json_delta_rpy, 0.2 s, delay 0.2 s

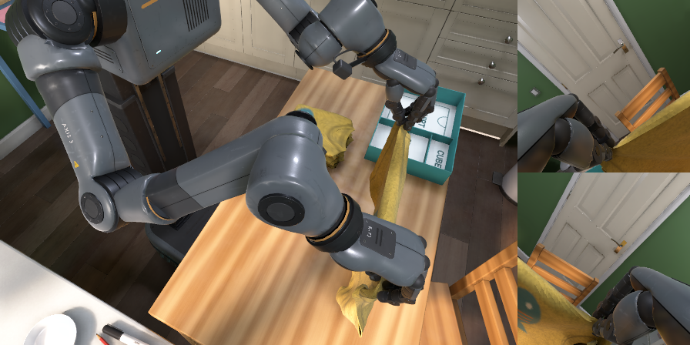R 677 -226 1112, 20 4 -98, 94 26 21, 0, tips 17 37 124, 24 52 125, 6 53 125, -13 48 121. L 602 72 1115, 21 4 -98, -95 -24 -21, 0, tips 14 -41 124, 24 -52 125, 6 -53 126, -13 -47 120. Base. Camera 626 -442 1541, -34 49 -80, 83 56 -1

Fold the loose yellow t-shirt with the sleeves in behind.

{"right": {"position": {"x": -19.6, "y": -4.7, "z": -14.4}, "rotation": {"roll": 0.3, "pitch": -0.4, "yaw": 0.0}}, "left": {"position": {"x": -19.4, "y": -4.9, "z": -14.5}, "rotation": {"roll": 0.0, "pitch": -0.6, "yaw": 0.0}}}
